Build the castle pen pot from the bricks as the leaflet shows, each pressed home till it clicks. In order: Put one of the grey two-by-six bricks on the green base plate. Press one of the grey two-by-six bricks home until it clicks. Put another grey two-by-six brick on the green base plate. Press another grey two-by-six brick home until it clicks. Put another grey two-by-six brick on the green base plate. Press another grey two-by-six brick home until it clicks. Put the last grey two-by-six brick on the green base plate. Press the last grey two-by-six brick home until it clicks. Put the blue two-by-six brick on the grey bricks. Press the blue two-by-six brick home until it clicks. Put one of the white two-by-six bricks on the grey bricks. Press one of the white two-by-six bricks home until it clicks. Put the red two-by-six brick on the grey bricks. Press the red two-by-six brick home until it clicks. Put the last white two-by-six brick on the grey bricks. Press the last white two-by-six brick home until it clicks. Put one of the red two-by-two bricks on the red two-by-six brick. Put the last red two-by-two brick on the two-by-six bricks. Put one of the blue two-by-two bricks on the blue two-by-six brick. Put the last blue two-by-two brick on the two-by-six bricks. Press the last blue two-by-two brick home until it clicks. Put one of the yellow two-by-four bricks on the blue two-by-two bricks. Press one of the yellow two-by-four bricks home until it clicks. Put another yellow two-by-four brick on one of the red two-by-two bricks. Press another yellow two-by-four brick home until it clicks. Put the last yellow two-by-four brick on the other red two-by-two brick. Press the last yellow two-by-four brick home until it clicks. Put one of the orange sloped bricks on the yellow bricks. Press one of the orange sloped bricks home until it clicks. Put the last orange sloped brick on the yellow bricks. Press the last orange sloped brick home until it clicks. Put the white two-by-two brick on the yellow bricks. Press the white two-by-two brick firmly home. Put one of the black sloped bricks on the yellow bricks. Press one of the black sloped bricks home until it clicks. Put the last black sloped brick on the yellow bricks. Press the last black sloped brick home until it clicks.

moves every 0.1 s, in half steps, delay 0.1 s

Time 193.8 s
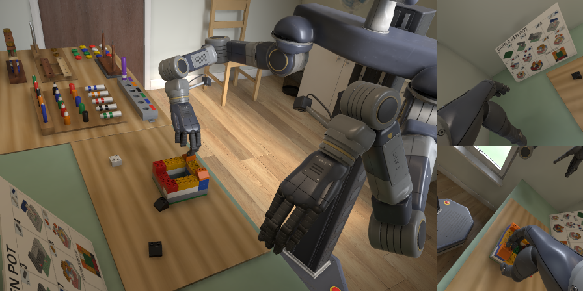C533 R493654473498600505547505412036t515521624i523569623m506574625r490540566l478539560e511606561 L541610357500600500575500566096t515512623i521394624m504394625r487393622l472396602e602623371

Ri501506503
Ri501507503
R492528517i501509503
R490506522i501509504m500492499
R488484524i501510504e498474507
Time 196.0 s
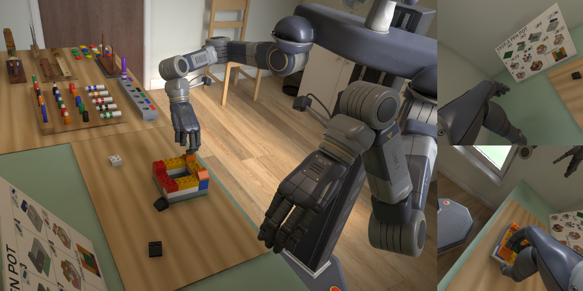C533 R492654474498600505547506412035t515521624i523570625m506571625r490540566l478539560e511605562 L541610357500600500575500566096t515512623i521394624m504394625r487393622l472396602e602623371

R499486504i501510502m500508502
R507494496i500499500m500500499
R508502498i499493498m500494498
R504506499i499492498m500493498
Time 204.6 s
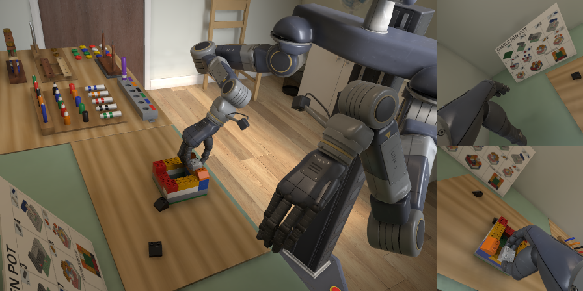C533 R500659460500600500411500455025t515526624i524566625m506566625r490543556l478541551e501609547 L541610357500600500575500566096t515512623i521394624m504394625r487393622l472396602e602623371

Rt502526491i498487496m499488495
R502510499t501509498i499495499m500496499
R502508499t500499500i500501500m500501500
R502506501t500498500i500502500m500502500
R502502501t500498500i500504500m500503500
R502494501t500497500i500504500m500504500
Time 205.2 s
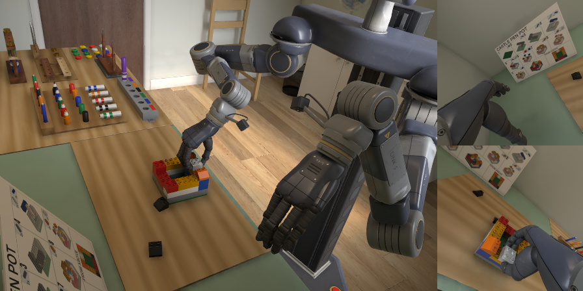C533 R500660459500600500411500455031t515522624i524569625m506569625r490543556l478541551e501609547 L540610357500600500575500566096t515512623i521394624m504394625r487393622l472396602e602623371

R502490501t500496500i500504500m500504500r500498504l500500503
R502472501t500498500r500499504l500499503
R505456503r500498507l501498506
R522466510504500493500t500501500i500501500l500499504e491480496
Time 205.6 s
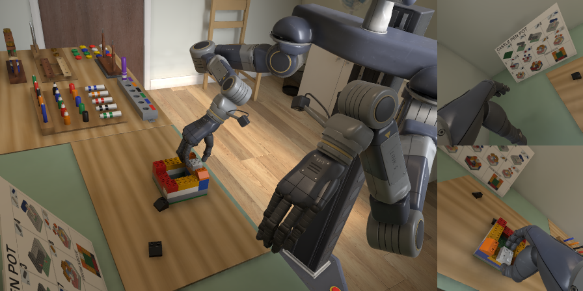C533 R500654460500600500411500455038t515520624i524572625m506572625r490541561l478540555e500607547 L540610357500600500575500566096t515512623i521394624m504394625r487393622l472396602e602623371

R536486519508498483500r500500503l500500503e496484499
R527500513r500500502l500500502
R510508506501500496500r500500502
R502514501
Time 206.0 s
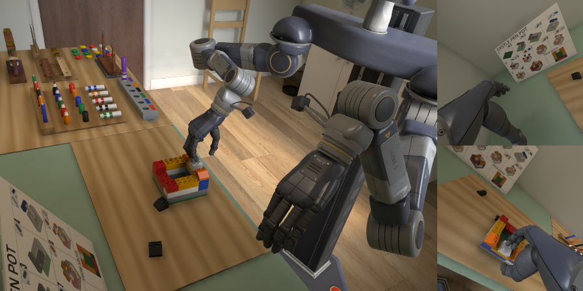C533 R505653462508600504412509454037t515521624i524573625m506572625r490540565l478540558e500606548 L540610357500600500575500566096t515512623i521394624m504394625r487393622l472396602e602623371

R500518500r500500501l500500501
R502518501r500500501
R505520503502500499500m500503502
R507524504i500504501l501499501
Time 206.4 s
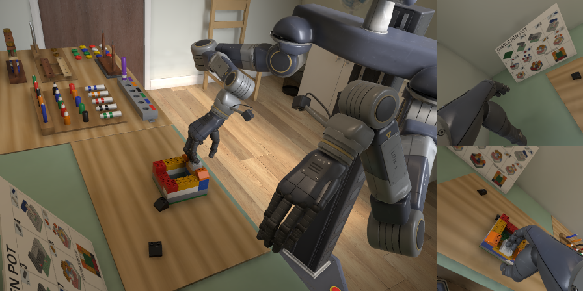C533 R505655462506600503411507454034t515521624i523570624m506570623r490540566l478540559e500607548 L541609357500600500575500566096t515512623i521394624m504394625r487393622l472396602e602623371

R505528505i500505501m501504503
R501528502i501506501m501505503
R496528499i501507502m501506504
Ri501509502m501507505
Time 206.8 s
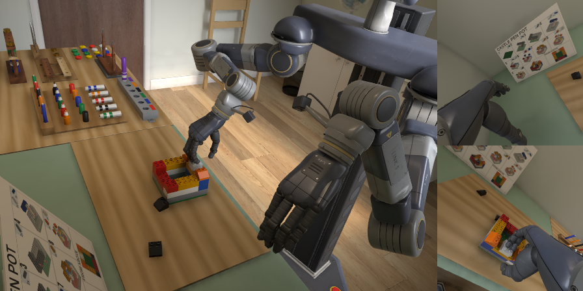C533 R505655462505600502411505454032t515521624i523567624m506568622r490540566l479539560e500608548 L541609357500600500575500566096t515512623i521394624m504394625r487393622l472396602e602623371

Rm501510505
Ri501513503m501511506
Ri501515503m501513506
R502522501i501516502m501514506
R508504506i501517502m502515506
R511482503t500497500i501520501m502518505e492486492
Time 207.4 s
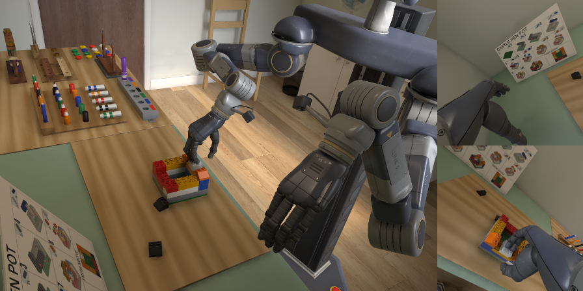C533 R505655462505600503411506454034t515521624i523570625m506570624r490540566l479539560e500607548 L541609357500600500575500566096t515512623i521394624m504394625r487393622l472396602e602623371

R497472476501504496500t500496500i501517500m501517503e474484460
R480472443500508500500i501507499
R472484415501510502500i500493500m499495498
R465498398499510502500i499490500m499490497e462498388
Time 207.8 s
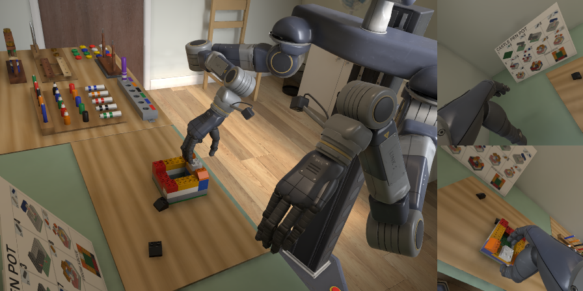C533 R502650454507600503410508458055t515517624i525587626m507588628r490540566l479539560e492606533 L540610357501600500575500566096t515512623i521394624m504394625r487393622l472396602e602623370

R461508393499512502500i499492500m499490497e473498389
R459514391497512505500e484504392
R461520393497512505500i500498500e493506396
R461524393497512505500e502504398
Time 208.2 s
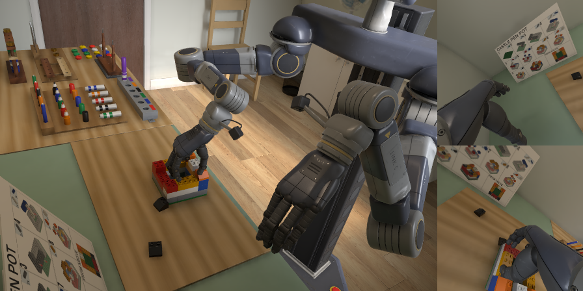C533 R494652430505600502406506466046t515517624i524578626m506577625r490540566l479539560e489606509 L540610357500600500575500566096t515512623i521394624m504394625r487393622l472396602e602623371

R459528393497512505500e510504397
R460532395497512505500e516506404
R461536401497510505500e524508408
R464540410497510505500e530508415
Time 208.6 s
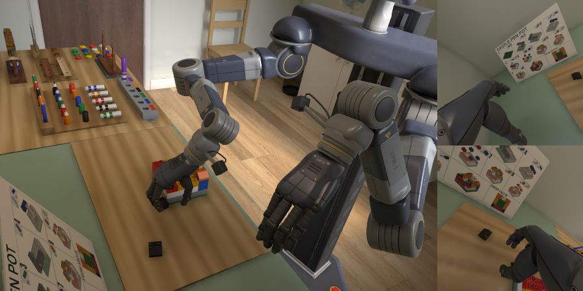C533 R485659406503600501403503475045t515517624i524577626m506577625r490540566l479539560e492607487 L540610357500600500575500566096t515512623i521394624m504394625r487393622l472396602e602623371

R473542435497508505500
R484538459497504505500
R491522482
R497508497
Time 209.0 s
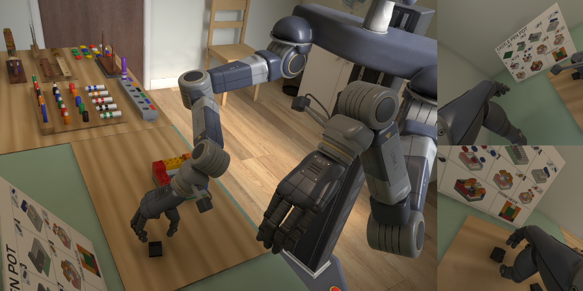C533 R480667393501600500402501479045t515517624i524577626m506577625r490540566l479539560e497609477 L541610357500600500575500566096t515512623i521394624m504394625r487393622l472396602e602623371

hold
hold
R501508504
R501518504
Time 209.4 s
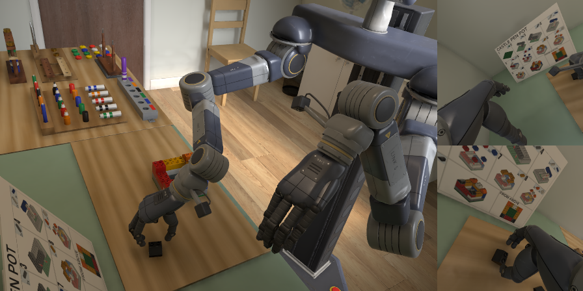C533 R479668392500600500402500479045t515517624i524577626m506577625r490540566l479539560e497610477 L541610357500600500575500566096t515512623i521394624m504394625r487393622l472396602e602623371

R499524502
R500526500t500503500i500495500m500496500
R501520502t500504500i500494500m500495500
R501512502t500508500i500491500m500492500
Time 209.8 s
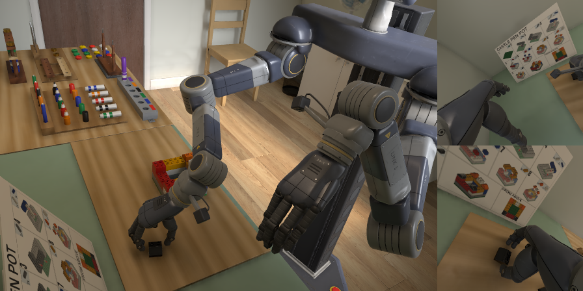C533 R479673393500600500402500479041t515518624i524574626m506575625r490540566l479539560e498612477 L540610357500600500575500566096t515512623i521394624m504394625r487393622l472396602e602623371

R501504502t500510500m500495500
R502502501t500505500i500494500m500495500
Rt500498500i500498499m500495500
R502492506t501511497i499492498m500494498r500500499l500500499
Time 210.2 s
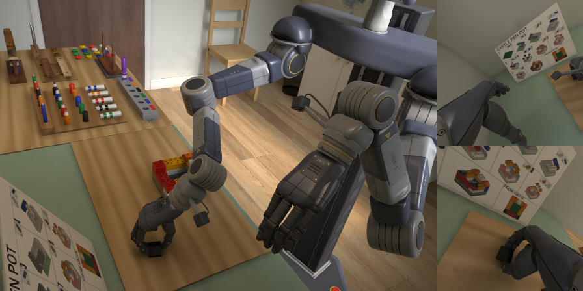C533 R479675393500600500402500479029t515524625i524568626m506569625r490540566l479539560e498613477 L541610357500600500575500566096t515512623i521394624m504394625r487393622l472396602e602623371

R504468522500496500500t503525492i498487496m500490496r500500497l500500497e483484521
R504440545500492500500t504535487i498484495m499487494l501500497e471474544
R506430573500488500500r500500497e464474572
R508434593500486500500i498483494m499486494r500500497l501501497e465478597
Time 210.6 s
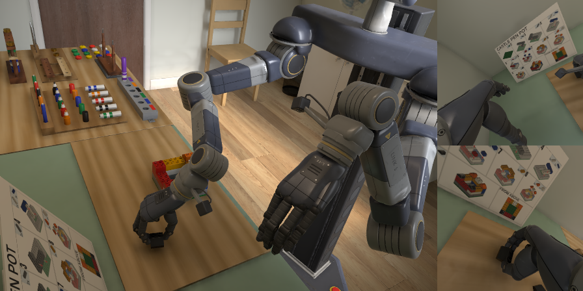C533 R480666399500600500403500475026t515526624i524566625m506567625r490540563l479539557e492608487 L540610357500600500575500566096t515512623i521394624m504394625r487393622l472396602e602623371

R510442607500484500500t503531489e473482610
R510448609500482500500t503529490i498484495m500487495r500500497l500500498e483482615
R510458609502482499500t503527491i498485496m500488495r500500497l500500498e493484616
R511466605502482499500t503525492i498487496m500490496l500500498e505488613
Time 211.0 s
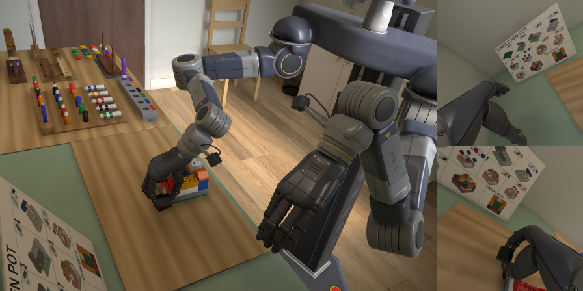C533 R482654422499600499407499463026t515525624i524566625m506567625r490540560l479539554e488604513 L540610357500600500575500566096t515512623i521394624m504394625r487393622l472396602e602623371

R509482585501486498500t503523493i498488496m499491496r500501497l500501498e512496594
R507498560499490498500t502521494i498488497m499491497e515500568
R505504532i499489497l500501499
Rr499501499l500501499
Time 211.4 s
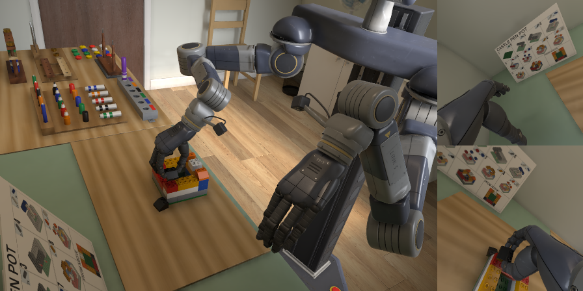C533 R483651439500600499411500455026t515525624i523566626m506567625r491541557l479540552e491604529 L540610357500600500575500566096t515512623i521394624m504394625r487393622l472396602e602623371

R502500499502500499500
R502498499t503522494i498488497r499501499l500501499
Ri498488496m500490496r500502499
Rt503523493i498487496
